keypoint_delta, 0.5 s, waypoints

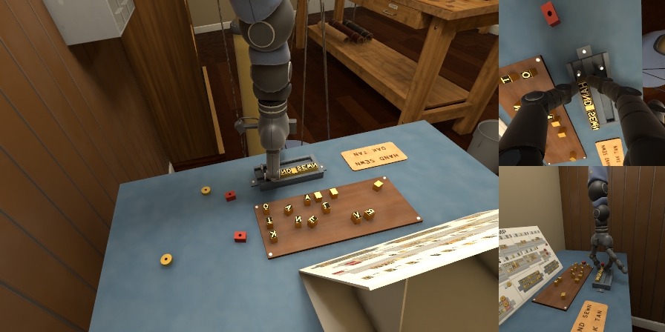R 20 480 495, 0 100 0, 14 0 99, 64, tips 0 -16 176, 15 16 179, -15 125 156. Base. Camera 528, -7 68 73, 100 10 0

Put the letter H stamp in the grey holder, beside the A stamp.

R500500500498499483502499517t500485498i500506500m500501499 B500500500
